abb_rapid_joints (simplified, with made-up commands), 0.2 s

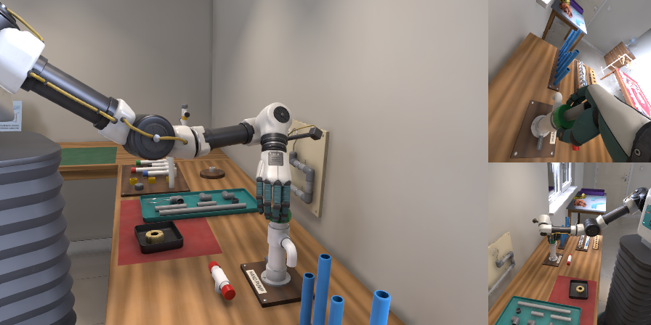R joints 49 10 45 -26 -114 118, 512 -425 989, 1 0 -100, -68 -73 0, 51, tips 16 13 125, 22 79 125, 4 79 125, -13 74 122, -28 76 109. Torso joints 458. Base. Camera -86 -952 1313, 65 71 -26, 74 -67 3
MoveAbsJ [49.3,10.3,44.7,-25.8,-113.8,117.8], v10, fine, tool0;
g_MoveTo 51.3;
Set_thumb [16.5,13.0,124.6];
Set_index [21.7,79.5,125.2];
Set_middle [4.0,79.1,125.2];
Set_ring [-12.7,73.7,121.9];
Set_little [-27.6,75.9,109.4];
Set_torso [458.2];
Set_base [0.0,0.0,0.0];

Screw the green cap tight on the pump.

MoveAbsJ [39.8,10.3,61.0,-29.5,-107.8,96.0], v400, fine, tool0;
g_MoveTo 64.4;
Set_thumb [15.0,6.7,124.7];
Set_index [21.7,86.0,125.2];
Set_middle [4.0,85.6,125.3];
Set_ring [-12.7,86.7,121.8];
Set_little [-27.6,87.9,109.4];
Set_base [0.0,-0.1,0.0];
